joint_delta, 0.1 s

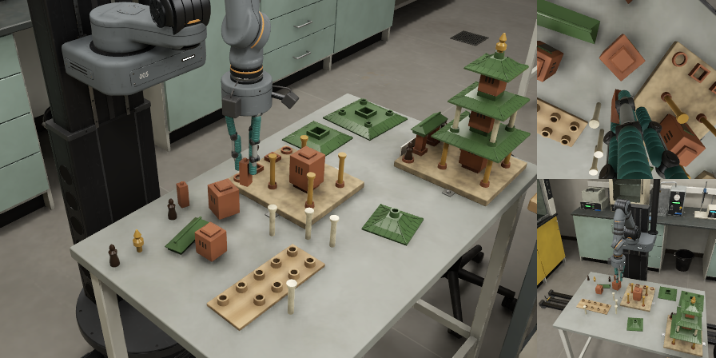R joints -20 29 25 143 -6 13 95, 442 14 138, 1 -1 -100, -97 25 -1, 24. Torso joints 832. Camera 1225 -765 856, -56 60 -57, 73 68 0

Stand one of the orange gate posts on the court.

R322666504526506472583497
